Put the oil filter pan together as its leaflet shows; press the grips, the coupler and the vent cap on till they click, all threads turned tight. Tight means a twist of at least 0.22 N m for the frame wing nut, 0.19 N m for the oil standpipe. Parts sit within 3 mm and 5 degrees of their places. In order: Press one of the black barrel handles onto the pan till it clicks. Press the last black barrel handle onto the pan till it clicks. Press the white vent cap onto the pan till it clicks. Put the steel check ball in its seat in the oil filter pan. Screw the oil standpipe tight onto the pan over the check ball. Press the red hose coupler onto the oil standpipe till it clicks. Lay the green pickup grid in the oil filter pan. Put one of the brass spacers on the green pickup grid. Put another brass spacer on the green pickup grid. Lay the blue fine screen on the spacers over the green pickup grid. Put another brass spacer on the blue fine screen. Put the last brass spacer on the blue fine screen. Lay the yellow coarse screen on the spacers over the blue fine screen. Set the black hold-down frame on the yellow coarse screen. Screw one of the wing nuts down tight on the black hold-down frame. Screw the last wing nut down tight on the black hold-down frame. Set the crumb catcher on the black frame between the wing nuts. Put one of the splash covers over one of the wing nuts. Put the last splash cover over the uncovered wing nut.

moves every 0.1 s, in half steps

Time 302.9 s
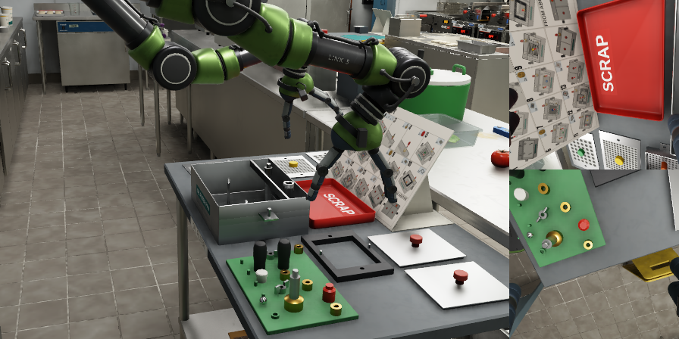C520 R547598502500600500600500507126t500425646i512574647m488574647e487511478 L540597628544588520411545497126t500575645i512426647m488426647e451554585

R491496496 L497498497
Rt500498499i500503499m500503499
Rt500490495i500510495m500510495
Rt500480488i500520489m500520489 L498496499
Rt500476483i500524484m500524484
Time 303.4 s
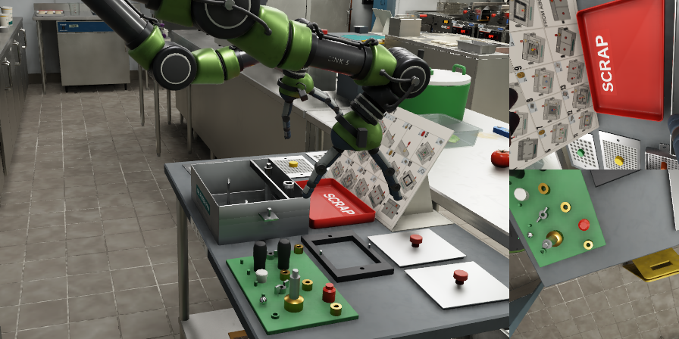C520 R547598502500600500600500507126t500411638i512587640m488587640e486512478 L540597628544588520411545497126t500575645i512426647m488426647e451554585

Rt500481486i500519486m500519486
hold
hold
hold
R490498494502498499500t500501501i500499501m500499501e502494499 L499498496500504500500t500499500i500501500m500501500
R492504494510484499500t500511507i500490506m500490506e500496494 L499496490499522496500t500491500i500509500m500509500
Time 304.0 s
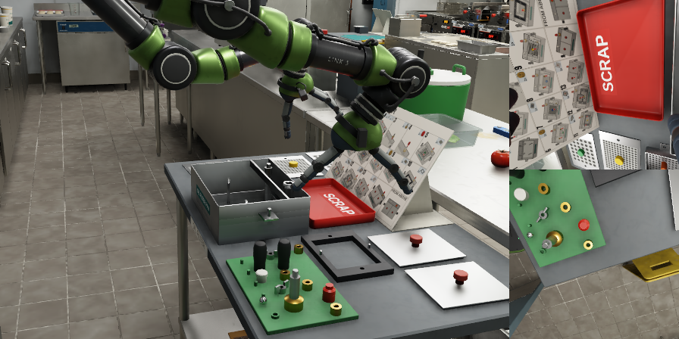C520 R547598502500600500600500508126t500397627i512601630m488601630e486512478 L540597628544588519411545498126t500575645i512426647m488426647e451554585

R496512493520466497500t500513509i500487508m500487508e503502489 L502494485498546494500t500488500i500512500m500512500
R505518495531448492500i500488508m500488508e494542483 L498492478500570492500t500489500i500511500m500511500
R514518496538436486500t500509506i500489507m500489507e483564475 L493490475502584491500t500489500i500511500m500511500
R522516496542424479500t500513508i500487508m500487508e478576473 L483488474506594492500t500489500i500511500m500511500
R525512493543418474500t500513509i500487508m500487508e483560474 L471488477511598495500t500489500i500511500m500511500
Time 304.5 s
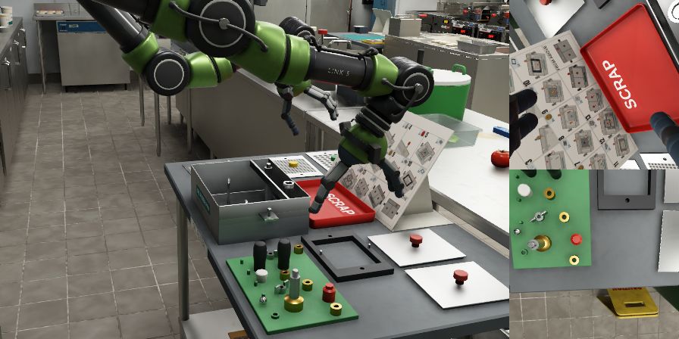C520 R550602502502597522590488543126t500414639i512583641m488583641e484521475 L540596624552585495423549540096t500557646i512444647m488444647e446558585

R523506486538412470500t500512507i500489506m500489506e482560472 L459488484516602498500t500489500i500511500m500511500
R520500480533410467500t500512504i500489503m500489503e478562473 L449490488519602503500t500489500i500511500m500511500
R511494470526406464500t500514501i500489501m500489501 L442492499524602506500t500489500i500511500m500511500
R502488460520404464500t500512500i500488500m500488500 L434494507531600508500t500489500i500511500m500511500
R490482447511404464500t500511500i500489500m500489500 L428494519536598511500t500489500i500512500m500512500
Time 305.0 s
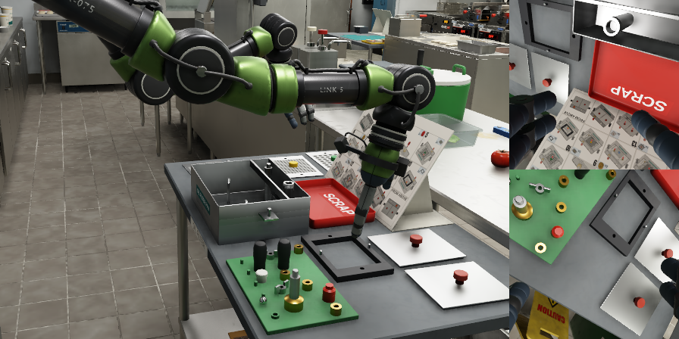C520 R555602499500588547537457582112t500435646i512564647m488564647e477537468 L529594622537589473474538589063t500540646i512461647m488461647e439564584

R479478435503404462500t500511500i500489500m500489500 L425492528539596515500t500488500i500512500m500512500
R467472420492404463500t500511500i500489500m500489500 L422488541544594519500t500496499i500503499m500503499
R456466410482406463500t500511500i500489500m500489500 L420486550547590523500t500486497i500510498m500510498
R444458397472408466500t500511500i500489500m500489500 L429482554547580523500t500498500i500501500m500501500
R433452387465412468500t500511500i500489500m500489500 L440484549540564520500t500488497i500509498m500509498
